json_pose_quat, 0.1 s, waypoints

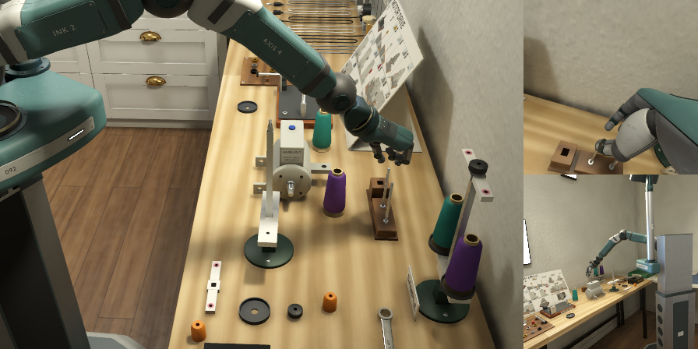R 565 556 154, -12 35 -93, 95 33 0, 9, tips 15 29 124, 15 63 125, 6 43 74. Base. Camera 917 -400 848, -46 65 -60, 81 58 0
{"arm": {"position": [0.565, 0.556, 0.154], "rotation": [0.154, -0.570, -0.800, -0.109], "gripper": 0.009, "thumb": [0.015, 0.029, 0.124], "index": [0.015, 0.063, 0.125], "middle": [0.006, 0.043, 0.074]}, "base": [0.000, 0.000, 0.000]}

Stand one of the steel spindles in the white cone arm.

{"arm": {"position": [0.566, 0.556, 0.152], "rotation": [0.154, -0.570, -0.799, -0.111], "index": [0.016, 0.064, 0.125]}}
